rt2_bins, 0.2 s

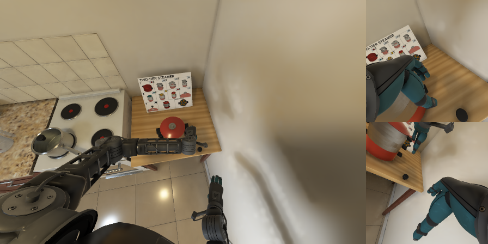R 267 -132 988, 16 -15 -98, 97 20 13, 96, tips 15 -12 123, 21 106 124, 4 106 125, -13 107 122. L 508 81 982, 15 -15 -98, -88 -47 -6, 56, tips 15 -8 125, 23 -79 125, 6 -79 125, -10 -41 66. Base. Head 25 63. Camera 217 27 1750, 41 19 -89, 43 -90 0

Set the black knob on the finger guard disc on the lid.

0 128 128 128 128 128 128 0 128 128 128 128 128 128 128 128 128 128 128 128 123 110 95 139 137 103 131 128 126 128 128 129 128 128 130 128 128 128 128 128 128 128 128 128
